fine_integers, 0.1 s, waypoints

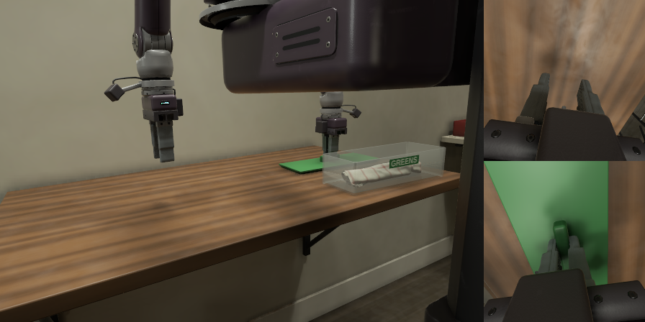R 517 -342 29, 1 0 -100, 100 -7 1, 15. L 422 215 123, 0 0 -100, -100 -1 0, 40. Base. Camera -251 383 250, 86 -45 -22, -47 -88 -4
51741,-34169,2949,22870,21424,61,1513,42224,21536,12285,-22272,22157,-12,3996,0,0,0

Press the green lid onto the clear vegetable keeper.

51264,-34188,5320,22774,21453,51,724,42182,21503,12273,-22125,22326,-52,3996,31,-63,9
